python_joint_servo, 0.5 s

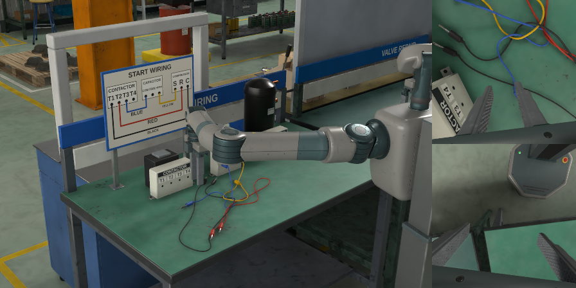R joints 98 59 -58 141 -56 109 -90, 343 -278 256, 0 0 -100, 0 100 0, 128. L joints 110 80 -112 92 93 -88 103, 510 625 90, 0 0 -100, -100 -3 0, 42. Torso joints 680. Base. Camera -1347 1407 1066, 84 -39 -38, -42 -91 0
right.servo_j([1.707, 1.023, -1.011, 2.466, -0.972, 1.910, -1.571])
right.gripper.move(0.128)
left.servo_j([1.925, 1.403, -1.948, 1.605, 1.629, -1.534, 1.794])
left.gripper.move(0.042)
torso.move(0.680)
base.move(0.000, 0.000, 0.000)

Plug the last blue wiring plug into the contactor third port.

right.servo_j([1.706, 1.023, -1.012, 2.465, -0.973, 1.911, -1.572])
left.servo_j([1.901, 1.487, -1.938, 1.567, 1.595, -1.531, 1.933])
